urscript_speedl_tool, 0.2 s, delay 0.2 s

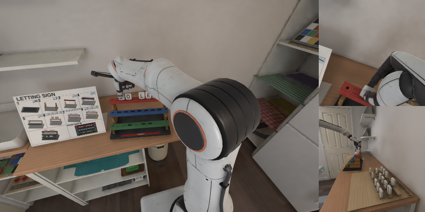R -233 452 619, -22 97 8, -5 -9 99, 0, tips 21 51 178, 23 82 179, 9 63 91, -15 60 82, -31 59 74. Base. Camera 677, 0 66 75, 100 0 0

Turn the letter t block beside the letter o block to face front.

speedl(in_tool([0.013, 0.004, -0.052, 0.00, 0.00, 0.00]), a=5)
rq_move(243)
set_thumb([0.000, -0.015, 0.004])
set_index([-0.004, 0.018, 0.002])
set_middle([0.000, 0.000, 0.000])
set_ring([0.000, 0.000, 0.000])
set_little([0.000, 0.000, 0.000])
set_base([0.000, 0.000, 0.00])
